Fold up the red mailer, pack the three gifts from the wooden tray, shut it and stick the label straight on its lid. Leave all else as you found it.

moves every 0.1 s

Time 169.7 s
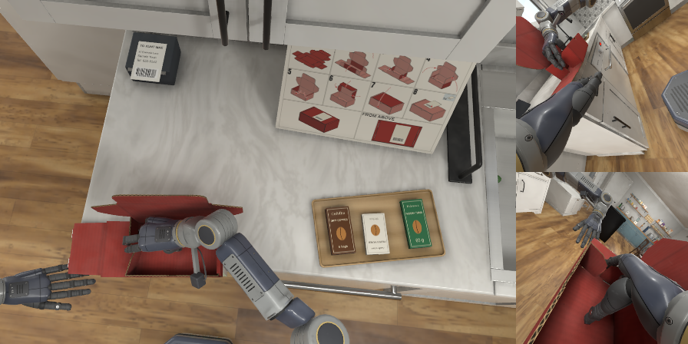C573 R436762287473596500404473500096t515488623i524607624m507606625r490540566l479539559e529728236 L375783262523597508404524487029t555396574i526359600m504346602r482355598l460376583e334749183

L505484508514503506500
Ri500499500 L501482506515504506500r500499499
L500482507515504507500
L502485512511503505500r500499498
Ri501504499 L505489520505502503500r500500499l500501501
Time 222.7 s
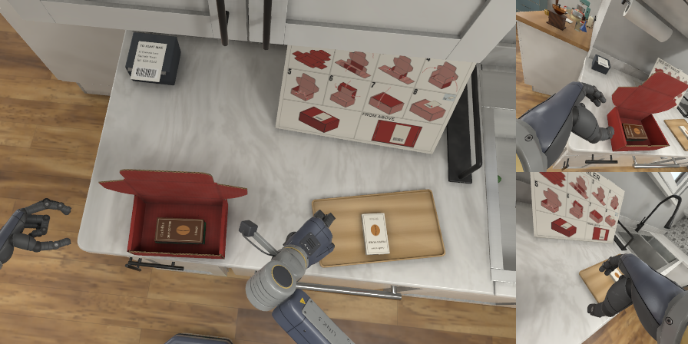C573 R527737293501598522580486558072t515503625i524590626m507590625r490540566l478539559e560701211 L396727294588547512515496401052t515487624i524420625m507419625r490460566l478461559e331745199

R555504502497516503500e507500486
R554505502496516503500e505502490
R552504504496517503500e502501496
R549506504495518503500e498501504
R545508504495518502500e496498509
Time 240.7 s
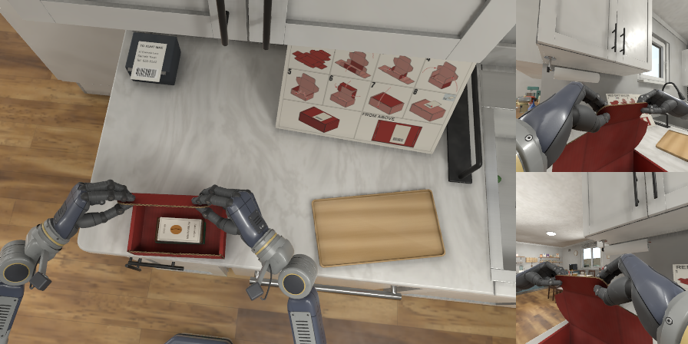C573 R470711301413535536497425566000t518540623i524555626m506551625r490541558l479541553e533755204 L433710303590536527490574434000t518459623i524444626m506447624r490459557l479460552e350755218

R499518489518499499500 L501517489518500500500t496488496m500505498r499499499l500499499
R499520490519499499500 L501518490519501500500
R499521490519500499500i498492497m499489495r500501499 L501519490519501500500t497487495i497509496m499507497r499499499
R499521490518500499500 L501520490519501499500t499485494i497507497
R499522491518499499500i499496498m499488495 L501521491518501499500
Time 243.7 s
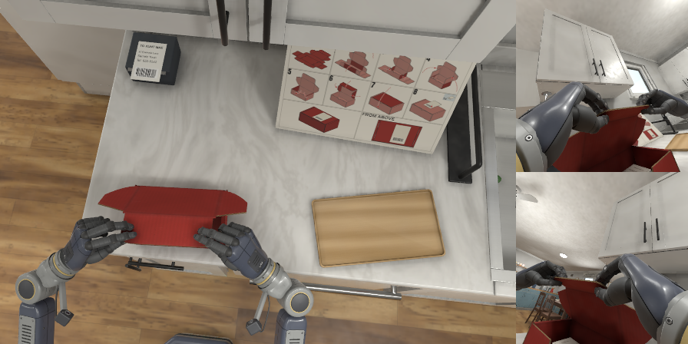C573 R470721287414518548495404527000t515538624i523552624m509551625r490543556l478541551e511770189 L433721289590520539491596473000t514461624i524448625m505448624r490457556l478459551e375771197

hold
hold
R498500499 L501500500
R498499504498499500500 L501499504499500500500
R498498509496500500500 L501498509497500501500
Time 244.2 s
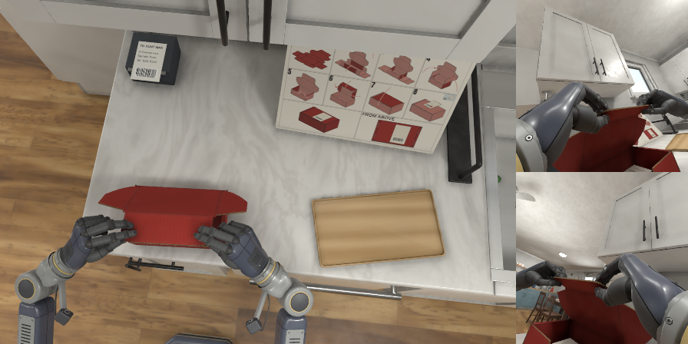C573 R470721289414519548495405529000t516538624i524552624m509551625r490543556l478541551e512770189 L433721290590520538491595471000t515461624i524448625m505448624r490457556l478459551e374771197

R498497511495500500500 L502497511495501501500
R498496510495500500500 L502496511495501500500
R498494509494499500500 L502494510495500500500
R499493508494499500500t503514495i499497500m496487492 L502492509494500501500
R499495505 L502495506
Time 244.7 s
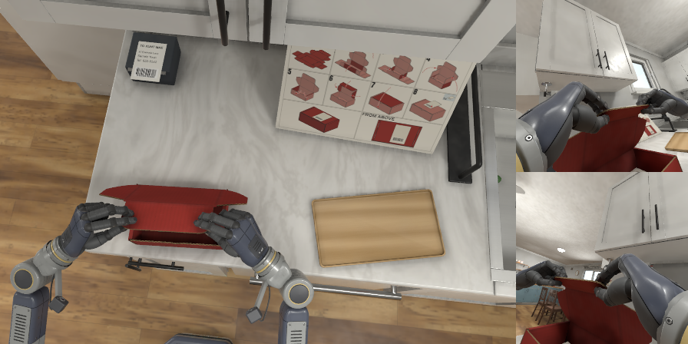C573 R470718294414524546495408538000t516538624i523552625m508551625r490543556l478541551e517767194 L433718296590525535489592461000t515461624i524448625m505448624r490457556l478459551e368768205

L502498502499500500500
R498500500499500501500 Lt504484494i497508496m500506497
hold
hold
R500500499t502511497i500497499m497490495 L500500499t503488496i499506498m500504498
R501501499t501504499i500499499m499497498 L499500499t501496499i500502500m500502500
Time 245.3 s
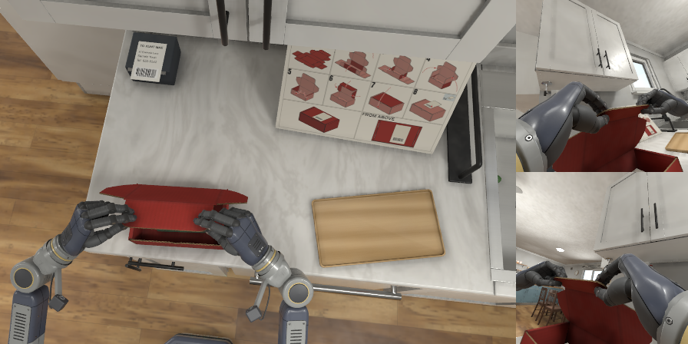C573 R470718294414523546496408539000t516538624i523552625m507551625r490543556l478541551e517767195 L433718296590525535490591461000t515461624i523448625m506448624r490457556l478459551e367768205

Rt500499500i500501500m501501500 L499500499t500501500i500499500m500499500
R505500499t500498500i500502500m502502500 L495500499t500502500i500498500m500498500
R523501499498500500500t500496500i500503500m501503500 L477500502499499500500t500503499i500497499m500497499e492498497
R543502500496501501500t500496500i499504500m500503499 L457502504496498499500t500504500i500496500m500496500e488497496
R547505502491504502500t500488500i500514500m500515499r500500503l500499501 L453505507490497499500t500512500i500487500m500487500r500502503l500500503
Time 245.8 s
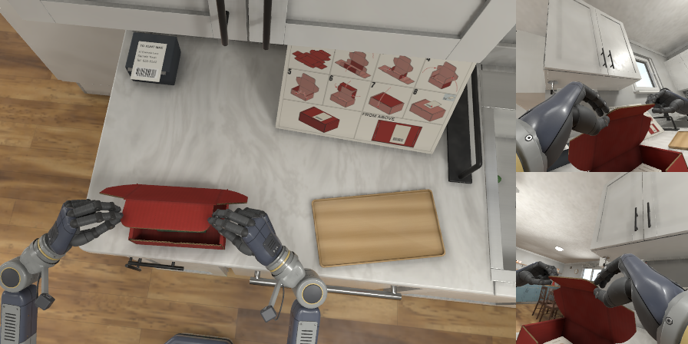C573 R480719294414524546497409542006t516534624i524556625m508555625r490543556l478541551e519766194 L423718297590525536491590458005t514465624i523445625m506444624r490457556l478459551e365768204

R542507505485506503500t499490500m499514500r500499504l501498505e516495494 L459507510485495498500t500510501i501487501m500488501r500501503l500501503
R536508507483506504500t499494501r500498507l500499504e517493495 L464508512483494498500r500502506l501502506
R532509508483506504500r500499504l500499503 L468510513483494498500m500496501l500501504
R526510510483506504500m499500500r500500504l500500502 L474510513483494498500i500499500l500500503
R519511511483506503500r500500502 L481510513483494498500t501500500r500500502l500500502
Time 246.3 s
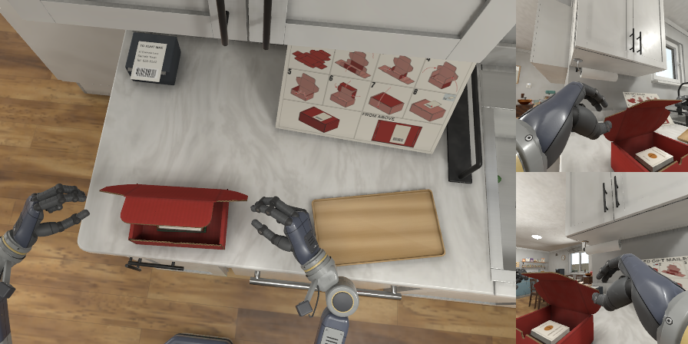C573 R500724299417532546509426567028t515526625i524568625m507569625r490541562l478540556e527763192 L404724305587533536500574432028t514475625i524432626m506432625r490459562l478460557e358765202

R509512512483507503500r500500502l501500502 L492511513482494498500r500500502
R500512514483507504500r500500502 L501513514482493498500r500500502
R493513515483507504500r500500502l500500502 L508514515483493498500r500500502l501500501e486491508
R490513514484506504500l500500502 L512513514484494498500
R492507509491504502500r500499501 L509507508490496499500
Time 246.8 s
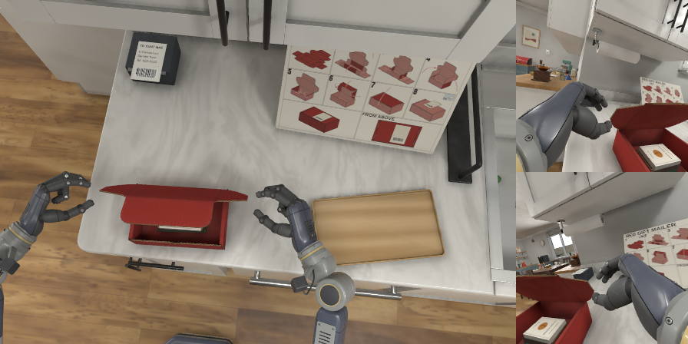C573 R500732307420541544523452585028t515526625i524568625m507568625r490541566l478539559e532760193 L405732313584542533511548413028t515475625i524432626m506432625r490459565l479460559e351761206

L503501502
R499499498500500500500
Ll500501501
hold
hold
hold
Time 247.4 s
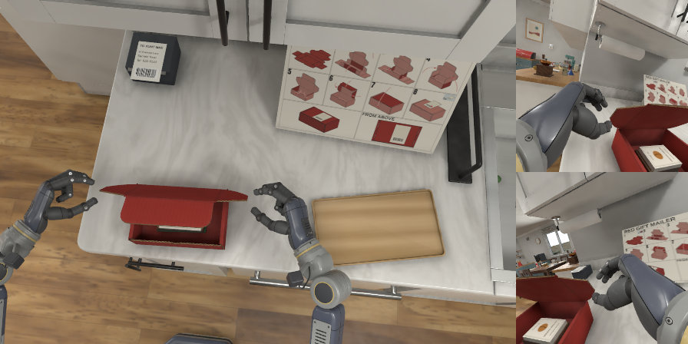C573 R499732308421542544524454586028t515526625i524568625m507568625r490540566l478539559e532760193 L405732314584543533512545412028t515475625i524432626m506432625r490459566l478461560e350760207

R499499498 L501499498
hold
hold
hold
R494499500499500500500t500506499i500495500m500496500e504496502 L505499499t500495500i500505500m500505500
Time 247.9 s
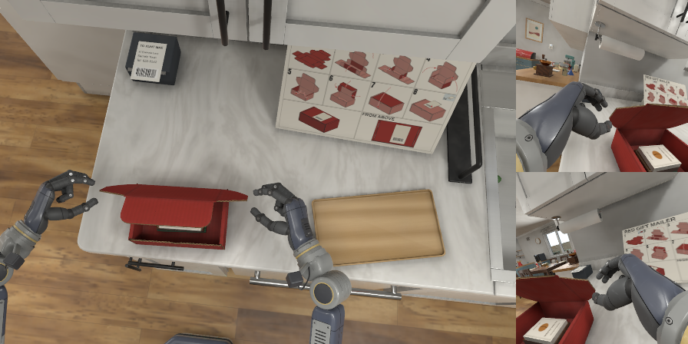C573 R499732308421542544524454586028t515526625i524568625m507568625r490540566l478539559e532760193 L406732313584543534512545412028t515475625i524432626m506432626r490459566l478461560e350760206

R489498502t500507499 L511499500t500494500i500506500
R487498502i500495500m500496501 L514498501499501499500i500506500m500506500
R486499502t500504500i500494500m500495500 L514498501t500495500i500506500m500506500
R487498502t500503500i500495500m500495500 L513498501t500495500i500506500m500506500
R488498501t500503501i500494500m500494500 L512498501t500495500i500506500m500506500
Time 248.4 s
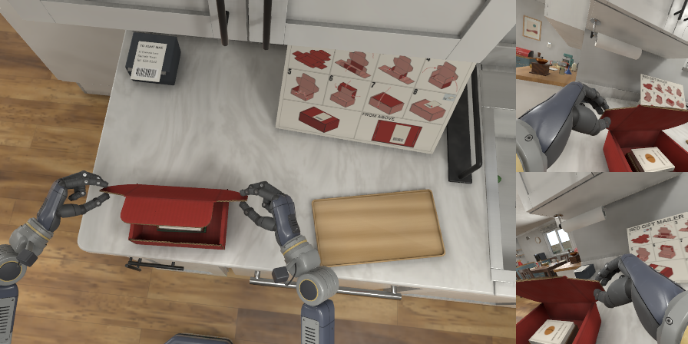C573 R492732309421542544524455586011t515534624i524559626m507561625r490540566l478539559e532759195 L413731314585542532512544411010t515466625i524442626m506441626r490459566l478461560e351760209

R493498500t500504500i500494500m500495500 L507499500t500495500i500506500m500506500
Rt500504500i500494500m500495500 L502499499t500495500i500506500m500506500
Rt500506500i500494500m500494500 Lt500495500i500506500m500506500
R499500498499501500500t500505500m500495500 L500500498500498500500t500499499i500502499m500501499
R498502496499508500500t500502500m500497500 L501502495499492500500t501491497i499504498m500504497r500500499l501499499
